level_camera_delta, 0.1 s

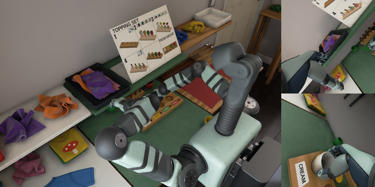R -11 1097 967, 0 100 -1, -95 0 30, 55, tips 13 6 104, 17 72 106, 4 74 105, -10 70 102. L -92 776 706, -17 97 18, 66 25 -71, 81, tips 12 8 104, 18 -86 105, 3 -87 105, -10 -87 103. Base. Camera 1165, -1 69 73, 100 1 0

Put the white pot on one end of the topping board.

R501503500500500500485t500520498i500489499m500493499r501497500 L500500500500500500500t500501501i500499500m500500500
